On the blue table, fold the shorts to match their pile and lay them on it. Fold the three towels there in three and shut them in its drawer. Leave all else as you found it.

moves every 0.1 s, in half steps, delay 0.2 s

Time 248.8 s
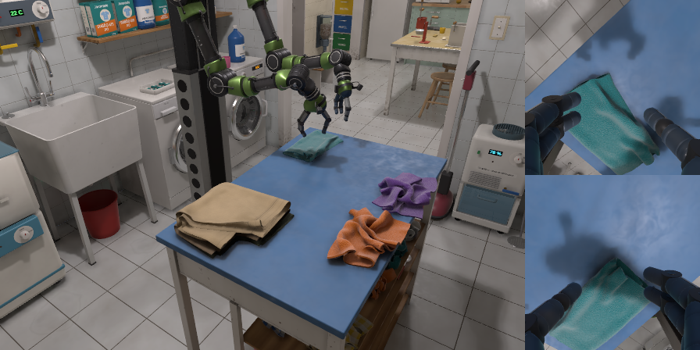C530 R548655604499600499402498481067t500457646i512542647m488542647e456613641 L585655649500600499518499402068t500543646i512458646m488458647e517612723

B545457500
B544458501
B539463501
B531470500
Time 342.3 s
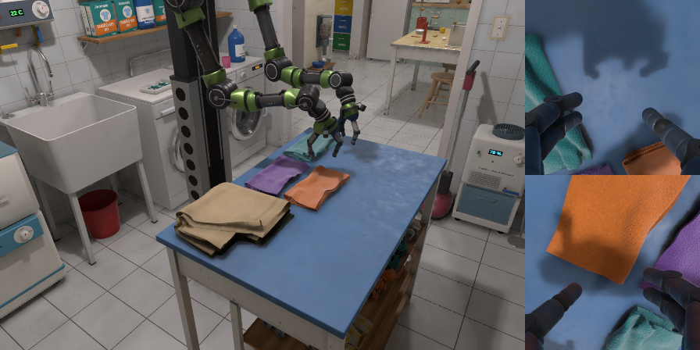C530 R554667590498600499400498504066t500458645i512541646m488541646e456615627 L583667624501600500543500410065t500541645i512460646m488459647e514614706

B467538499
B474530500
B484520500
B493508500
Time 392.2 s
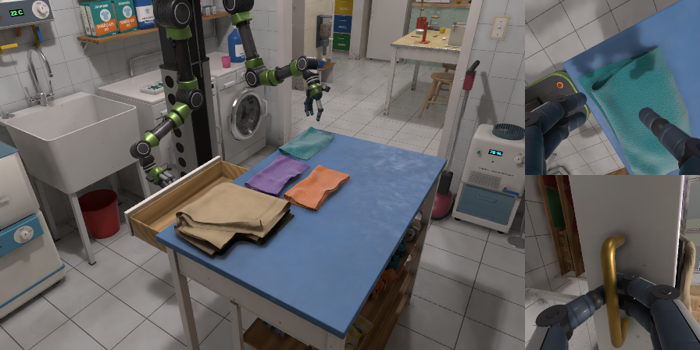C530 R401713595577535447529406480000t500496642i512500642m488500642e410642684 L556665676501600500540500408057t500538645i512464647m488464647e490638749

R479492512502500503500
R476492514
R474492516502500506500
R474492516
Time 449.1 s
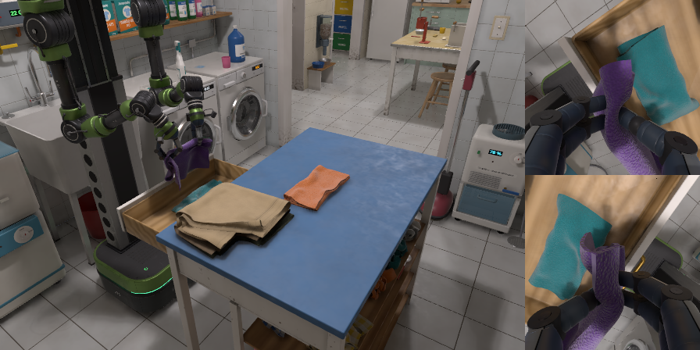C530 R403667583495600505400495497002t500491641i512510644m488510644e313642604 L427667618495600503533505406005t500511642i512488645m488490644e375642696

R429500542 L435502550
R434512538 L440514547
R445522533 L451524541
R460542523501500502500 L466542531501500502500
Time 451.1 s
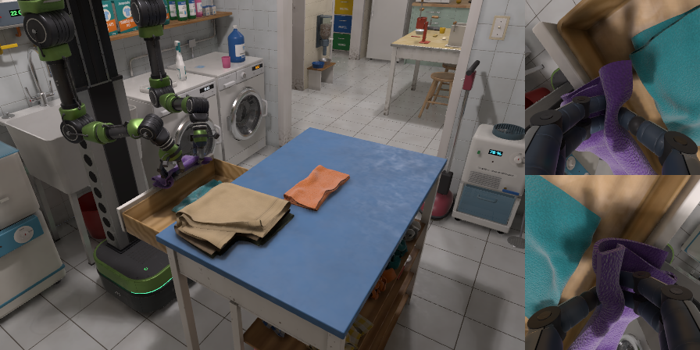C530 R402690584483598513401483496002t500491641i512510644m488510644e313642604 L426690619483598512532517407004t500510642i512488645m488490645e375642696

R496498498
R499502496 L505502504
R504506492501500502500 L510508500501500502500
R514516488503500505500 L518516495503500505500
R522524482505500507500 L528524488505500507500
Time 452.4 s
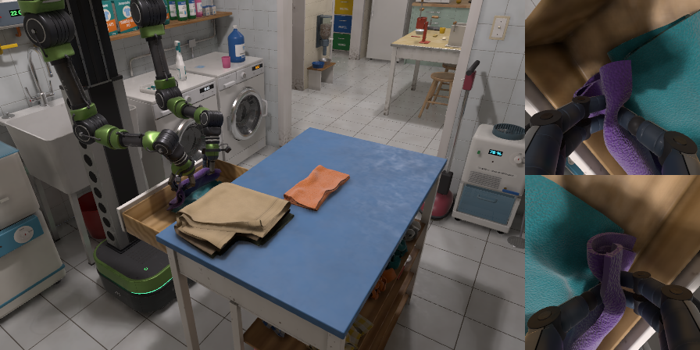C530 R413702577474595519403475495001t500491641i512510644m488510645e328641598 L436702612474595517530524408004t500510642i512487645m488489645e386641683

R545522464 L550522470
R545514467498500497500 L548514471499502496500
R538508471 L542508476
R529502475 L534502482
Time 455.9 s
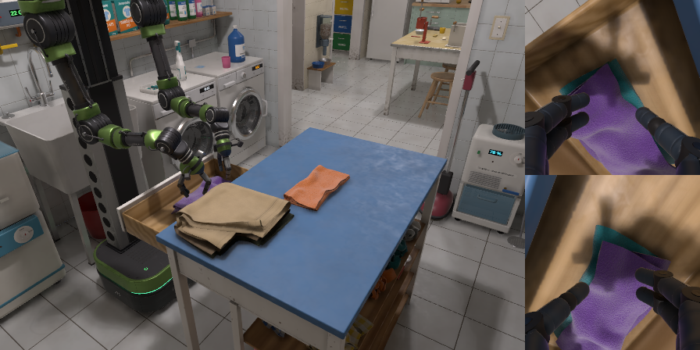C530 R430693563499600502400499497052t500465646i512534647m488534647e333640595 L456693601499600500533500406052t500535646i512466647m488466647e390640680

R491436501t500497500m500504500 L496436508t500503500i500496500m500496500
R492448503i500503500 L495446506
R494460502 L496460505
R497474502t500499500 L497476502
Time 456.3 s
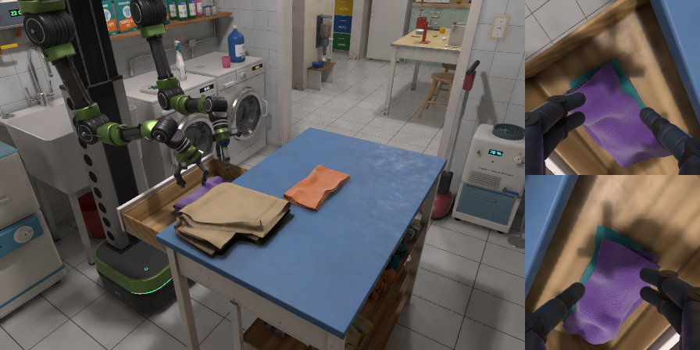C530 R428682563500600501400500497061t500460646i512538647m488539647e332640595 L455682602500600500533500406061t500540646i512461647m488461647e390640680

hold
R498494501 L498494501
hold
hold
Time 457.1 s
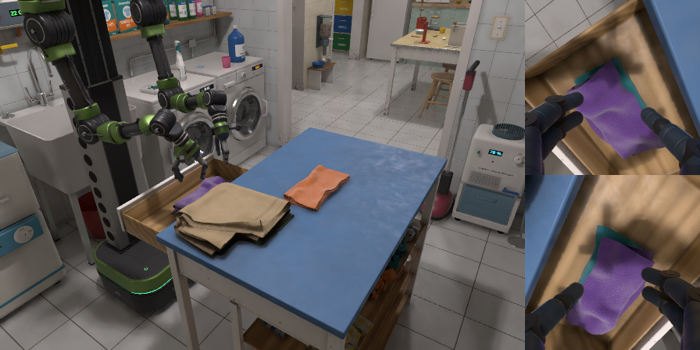C530 R428678563500600501400500497063t500459646i512539647m488540647e333640595 L455678602500600500533500406062t500540646i512460647m488460647e390640680

R502486499t500499500i500501500m500501500 L502486499t500502500i500499500m500499500
R507472495500502500500t500497500i500503500m500502500 L507472495500498500500t500503500i500497500m500497500
R515452490 L518454490
R523442484500504500500t500497500i500503500m500503500 L524442486500496500500t500503500i500497500m500497500
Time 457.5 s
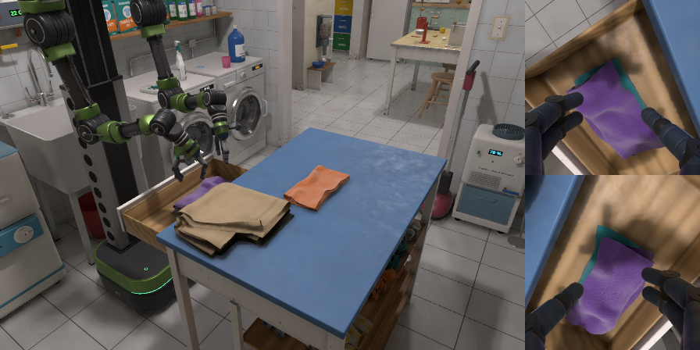C530 R428677563500600501400500497064t500459646i512540647m488540647e333640595 L455677602500600499533499406064t500541646i512460647m488460647e390640680

R533440477500504500500m500503500 L534442479500496500500
R539448473500506500500t500498500i500503500m500503500 L542446473500494500500t500503500i500497500m500498500
R549458469t500498500i500502500 L550458468i500498500m500498500
R555468464t500498500i500502500m500502500 L554468462t500502500i500498500m500498500
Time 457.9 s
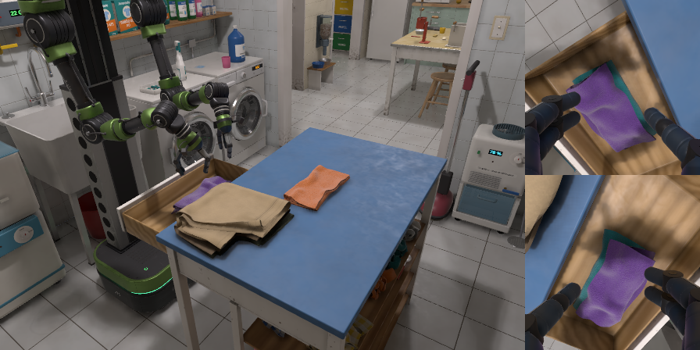C530 R432669560500600501400500499070t500456646i512543647m488543647e338638593 L460669599500600499535499406070t500544646i512457647m488457647e394639676

R563474457500502500500 L563476457500498500500
R567480453t500498500i500502500m500502500 L567480453t500501500i500498500m500498500
R569486452499502498500 L569484452
R564490456 L564488456500498500500
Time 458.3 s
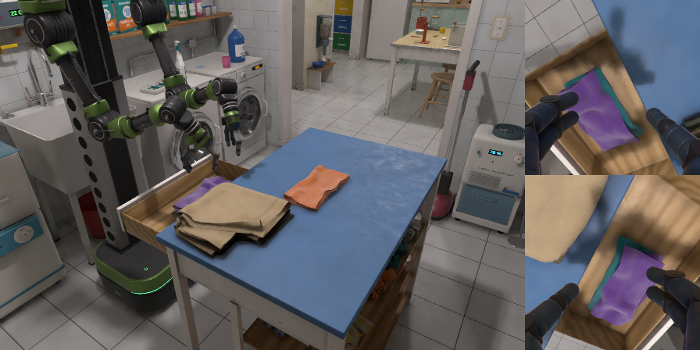C530 R442664553500600501400500501074t500454646i512545647m488545647e348634588 L469663593500600500537500407074t500546646i512455647m488455647e403635668

R553494464 L553492464
R541494472 L539494473
R523496484 L523496484
hold
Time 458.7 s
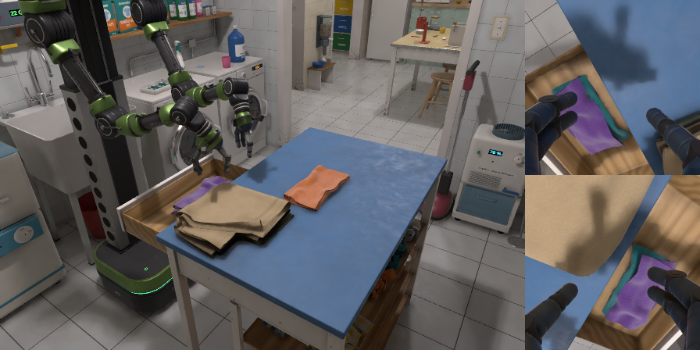C530 R453662546500600501400500502076t500453646i512546647m488546647e358628582 L480662586499600500538500407075t500546646i512454647m488454647e412628661

hold
hold
R498498501
hold
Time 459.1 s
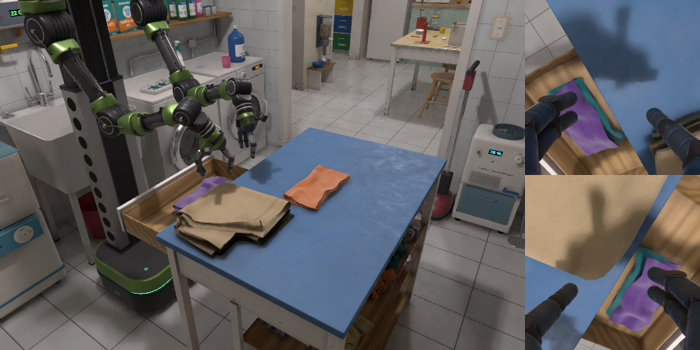C530 R455662545500600501400500502076t500453646i512546647m488546647e361626581 L482662584500600500538500408075t500546646i512454647m488454647e414626659

B502501500
B507503500
B515507500
B523512500
L506502501500500500500 B531516500
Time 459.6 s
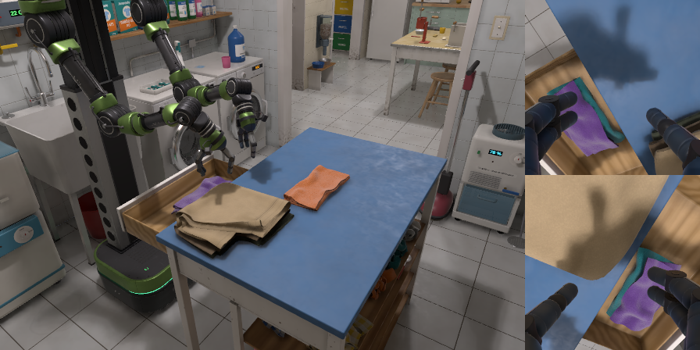C530 R455662544501600501400501502076t500453646i512546647m488546647e362626581 L483661584500600500538500408075t500546646i512454647m488454647e415626658

B538518500
B543521499
B547523499
B551525499
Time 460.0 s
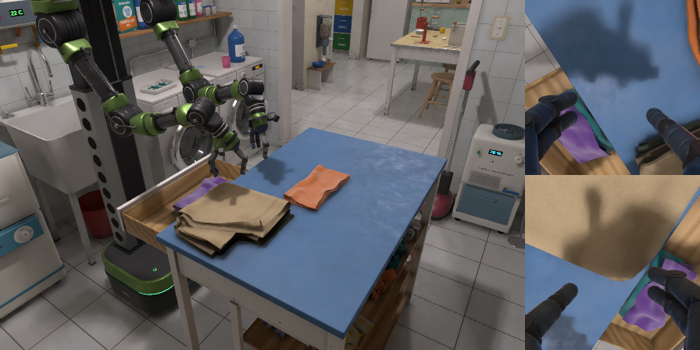C530 R469662542500600501400500502076t500453646i512546647m488546647e376626579 L496662582500600500538500408075t500546646i512454647m488454647e429626656

B553526500
B554527500
B554527500
B553526500
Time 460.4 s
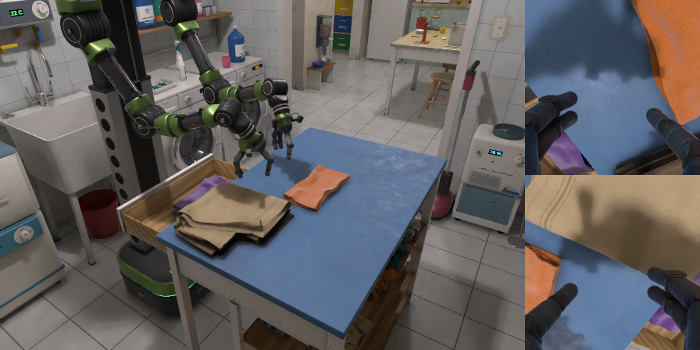C530 R495662538500600501400500502076t500453646i512546647m488546647e404626574 L522662578500600500538500407075t500546646i512454647m488454647e457626652

B550525500
B545522499
B540520499
B534517500
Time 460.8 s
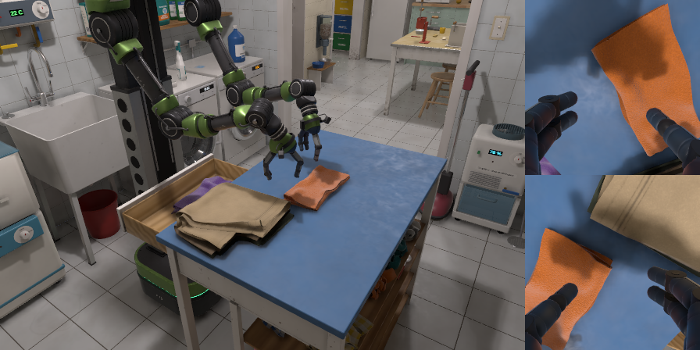C530 R516662535500600501400500502076t500453646i512546647m488546647e422626572 L544662575500600500538500407075t500546646i512454647m488454647e475627650

B527513500
B519509500
B511505500
hold
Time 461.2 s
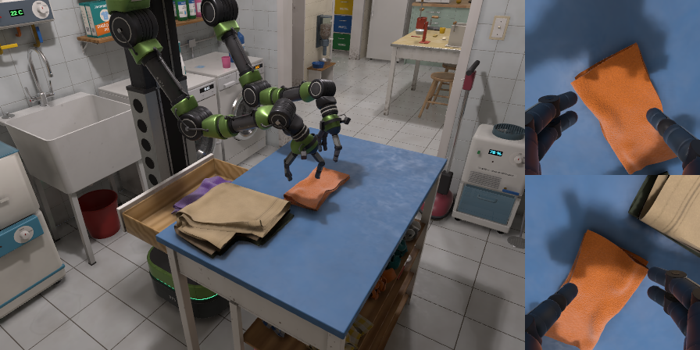C530 R532662533500600501400500502076t500453646i512546647m488546647e438627570 L560662572500600500538500407075t500546646i512454647m488454647e491627647

hold
hold
hold
hold
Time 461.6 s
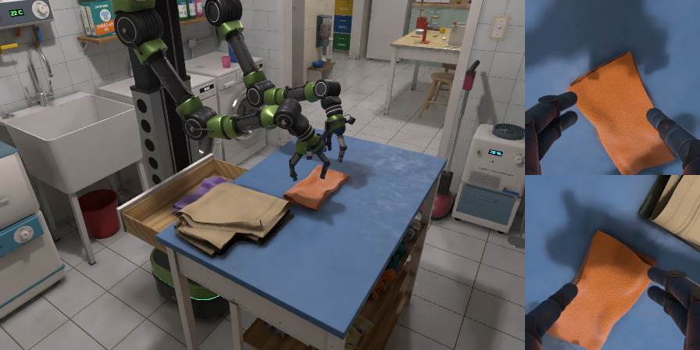C530 R535662532500600501400500502076t500453646i512546647m488546647e441627569 L562661572500600500538500407075t500546646i512454647m488454647e494627647

hold
hold
hold
hold
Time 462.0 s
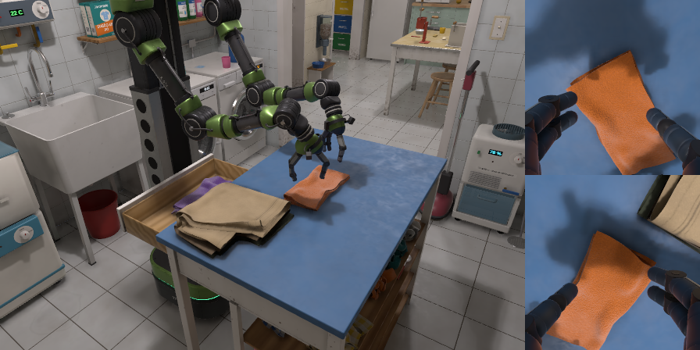C530 R535662532500600501400500502076t500453646i512546647m488546647e441626569 L563662572500600500538500407075t500546646i512454647m488454647e495626646

R503502500 L500502497
R510510500500500503500t500501500i500499500m500499500 L506510491503500500500m500501500
R519520499501500504500m500499500 L513520484504500502500m500501500
R526526499500500507500t500500499i500500499 L515528480507500503500
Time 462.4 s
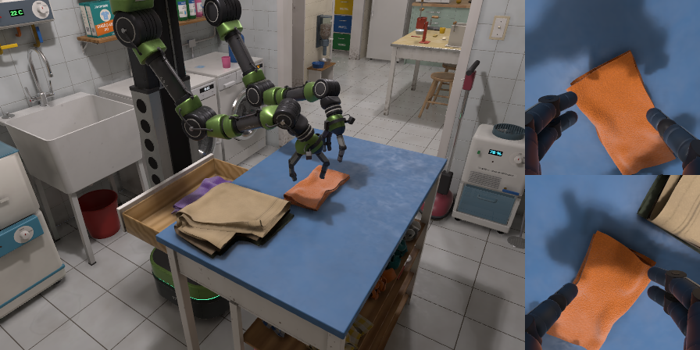C530 R535662532500600501400500502076t500453646i512546647m488546647e441626569 L562662572500600500538500407075t500546646i512454647m488454647e495626646

R529534499500500507500t500501500i500499500 L517536476507500503500i500501500
R529536499500500507500 L517540476509500503500i500499500
R527542501500498507500 L516542477509500503500t500497500i500502500m500503500
R524542500500498507500 L514544478509498503500t500499500m500501500
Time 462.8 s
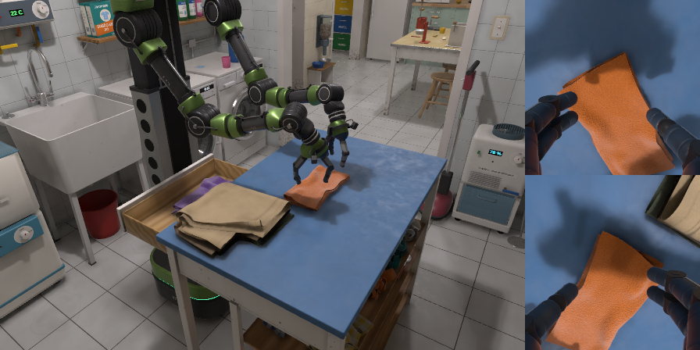C530 R540667532496600501400496502074t500454645i512545646m488545647e447622568 L565667568498600503538504407075t500546646i512454647m488455647e498622642

R520544501499498508500t500504500i500497500m500497500 L512544482508498501500t500496500i500503500m500504500
R516546501499500508500t500500499i500499500m500500499 L510546486509500503500t500500499i500501500m500501500
R513546501499500508500t500504500i500497500m500497500 L506546491509500503500m500499500
R508546501500500507500t500499500i500501500m500499500 L503546493507500503500t500501500m500499500
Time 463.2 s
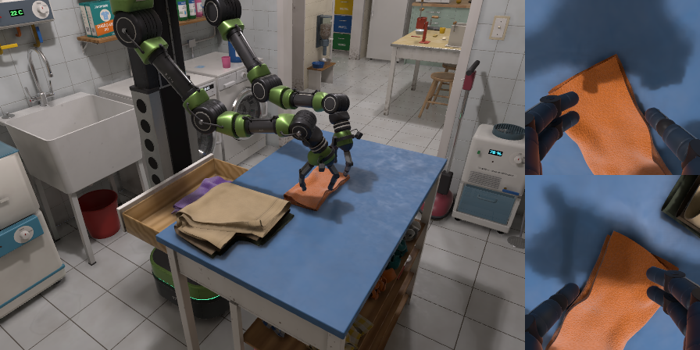C530 R543674532492600501400492501072t500455646i512544647m488545647e451619566 L568674565496600509538509408071t500545646i512456647m488457647e502618638

R503542500i500501500m500500501 L500546497
R498540501i500501500m500501500 L497540500503500500500
R497532502 L498532501
R497524502 L498522501
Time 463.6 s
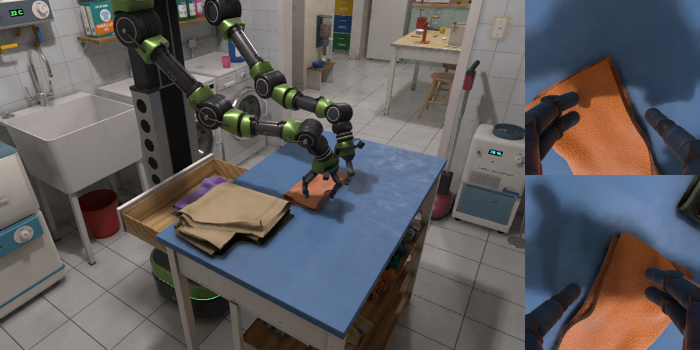C530 R545681532487599501401487501070t500456645i512543647m488543647e455615565 L569682563494599513538514409071t500545645i512456647m488457647e505613634

L497514502
R498506501
Lt500502500
hold
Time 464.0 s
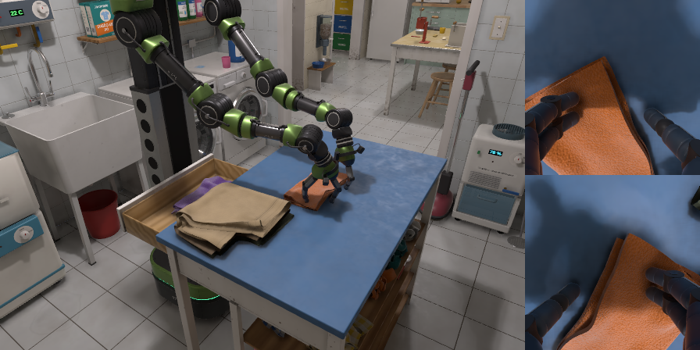C530 R545686532487599501401487501071t500456645i512544647m488544647e456614565 L569685563495599513538514409070t500543645i512456647m488457647e506611632

L498508504501500502500i500501499
hold
Rm500499500 Lt500503501
Ri500499500
R496506501500500503500t500502500i500498500m500498500 L496508505t500498500i500502500m500502500
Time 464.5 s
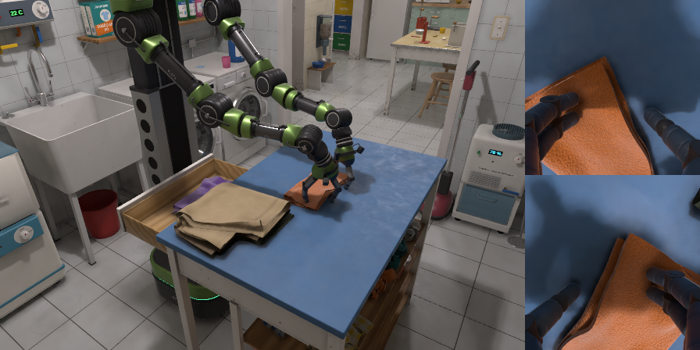C530 R545686532488599501401488501071t500456645i512544647m488544646e456613565 L569686563495599512538514408070t500543645i512456646m488456647e506611633

R492506499t500508500i500494500m500494500 L494508509504500502500t500493500i500506501m500505500
R489506498501500504500t500517498i500487499m500487499 L492508510t500485498i500512500m500512499
R486506498t500529494i500478497m500478497 L492508513507500503500t500473494i500520497m500520497
R486504500501500504500t500526493i500479496m500479496 L490506514t500473493i500521496m500521496
R488502501501500504500t500491502i500502501m500502501 L494502512506500501500t500508502i500498501m500498501
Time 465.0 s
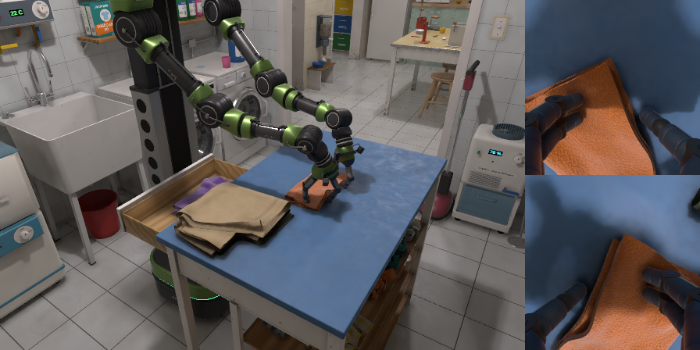C530 R545686531487599501401487501052t500467644i512537646m488537646e456614565 L569686563494599513538514409053t500534644i512463646m488463646e506612633

R490502502501500504500t500482505i500507503m500507503 L494502512504500502500t500516505i500493503m500494503
R490502502501500504500t500481505i500510503m500510503 L495502511504500502500t500515504i500490503m500491503
R487502502499500506500t500496502i500504502m500503502 L494504512504500502500t500504502i500497502m500497502
R487504502499500506500i500501501 L494506512507500503500t500501501
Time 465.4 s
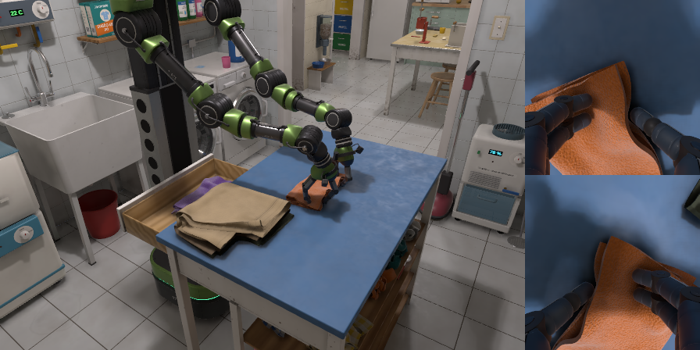C530 R543686531484599501401484501044t500469645i512531646m488531646e456614565 L568686565494599516538517409043t500529644i512469646m488469646e505612633

R488506501500500507500m500499500 L494506512t500491499i500508499m500508499
R487508502500500507500t500510498i500492498m500493498 L492508513508500504500t500480494i500517495m500517495
R484508501501500509500t500519494i500486496m500486496 L492508513508500504500t500469488i500525492m500525492
R484508501501500509500t500530489i500477493m500478493 L494502509508500504500t500473488i500524492m500524492
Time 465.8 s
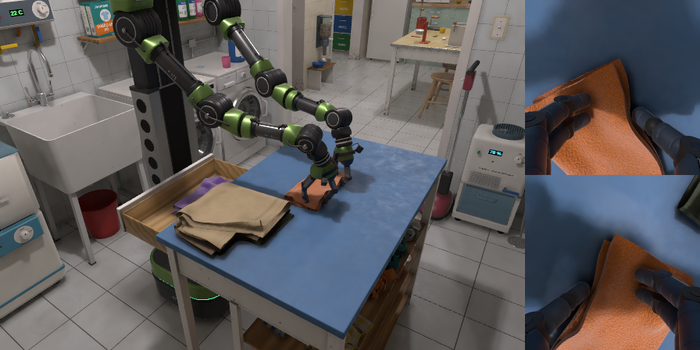C530 R543685531483598501402483501048t500466646i512532647m488532647e456614565 L568686566493598518537519409039t500527644i512471647m488471647e506612633

R488502501501500509500t500530487i500475492m500475492 L494500509507500503500t500483493i500517495m500518495
R488502501500500510500i500479493m500479493 L494500509509500503500t500491498i500511498m500511498
R488500501500500510500t500516493i500484495m500483495 L495500511509500503500t500492498i500510498
R488502501499500513500t500514495i500487497m500486496 L496502512511500505500t500492499i500508499m500508498
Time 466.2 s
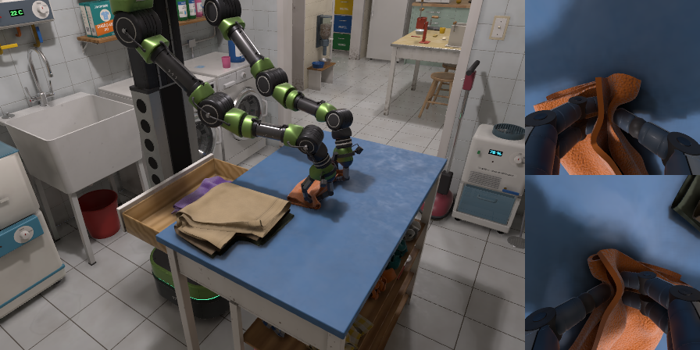C530 R541686531477597501403477501005t500491638i512513642m488513642e458612564 L567686567490597523537525410006t500509639i512486643m488487643e506610631

R488502501501500512500t500517493i500485495m500485495 L495502513509500503500t500488496i500512497m500512496
R486502500t500518491i500484494m500484494 L496500515507500503500t500487495i500512496
R483502500t500520490i500483493m500483493 L494502516t500481490i500518492m500518492
R483502500500500503500 L494500516t500480490i500518492m500518492
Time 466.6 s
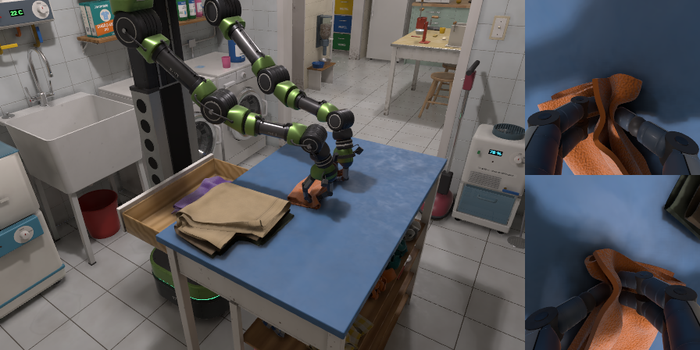C530 R540686531472596502404472501004t500490640i512512643m488511643e460609564 L566686568489595528536530412005t500509641i512487645m488487645e508607629

R484502499i500483493 Lt500479488i500520491m500519491
Rt500521489i500482492m500483492 L498500514t500478488m500519491
hold
Lm500519491
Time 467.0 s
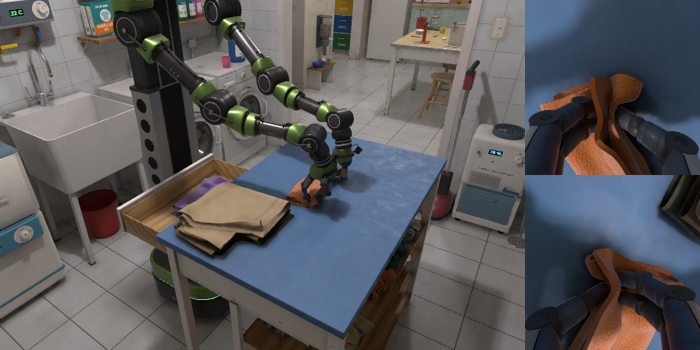C530 R539686532471596502404471501004t500490640i512511644m488511644e459610564 L565686569488595528536530412004t500509641i512487644m488488644e507608630

hold
hold
Li500520491
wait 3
R489494498500500497500 L500494510496500501500
R489484498504500492500 L498482511491500501500
R486470500510500486500 L492468513482500503500
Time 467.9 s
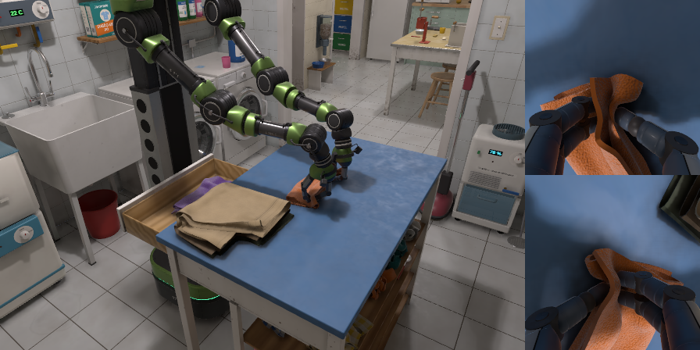C530 R539686532471596502404471501004t500490640i512511644m488510644e459610564 L565686569488595528536530412004t500509641i512487645m488489645e507609630

R484456501511500480500 L489454515475500503500
R478444503511500478500m500483492 L482444520472500502500
R472438509510498479500t500522489 L477436523474500501500m500519491
R466432514505498482500 L471432528481502497500
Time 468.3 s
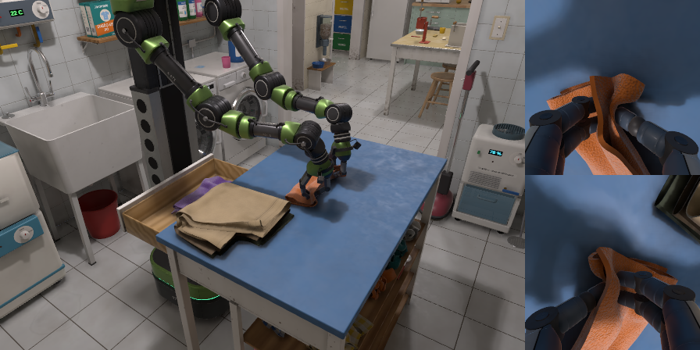C530 R538681532479598506402479500003t500490640i512511644m488510643e454616565 L564681570487597518536522409004t500509641i512487645m488489644e504615636

R459432519498498487500t500522488i500481492m500483492 L466430531485502493500
R451434524495498489500 L459432536491502491500t500477487i500520491
R447438529494498492500t500523488m500482492 L454436539494502492500
R444442532495498493500i500481491 L451442542495502493500
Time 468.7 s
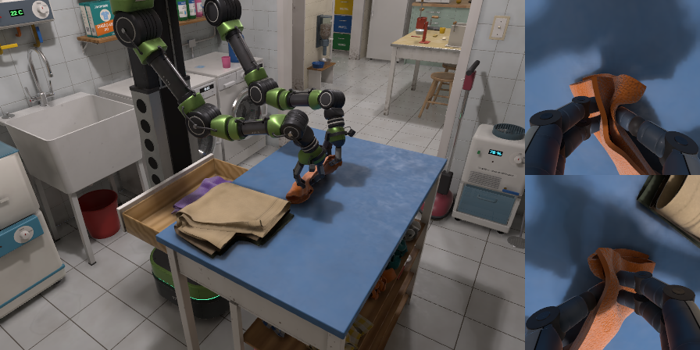C530 R533671535490599508401490498003t500490641i512511644m488510644e445624567 L559670573489599507536510407004t500510641i512488645m488490644e497624644

R442446533497500495500t500523487 L448448544497502495500
R438452533498500497500t500524486i500480490m500482491 L446454545498500497500
R435456536 L442456546498500497500
R431462538497500500500 L438462548t500476487
